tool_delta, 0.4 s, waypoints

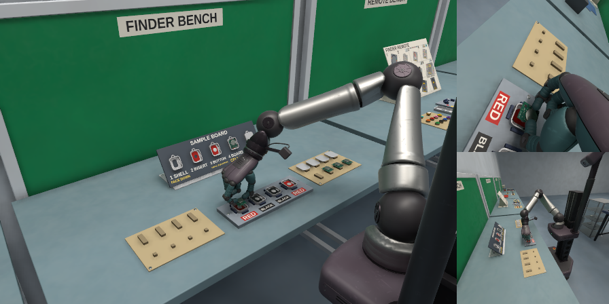R 23 591 842, 0 100 1, -84 0 -54, 7, tips 18 31 106, 18 62 107, 7 44 66, -10 41 60, -22 41 54. Base. Camera 625, -1 46 89, 100 1 0

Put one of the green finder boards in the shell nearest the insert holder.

R498500514500500496496t500502499i500497499m500500500r500500500l501500500 B500500500
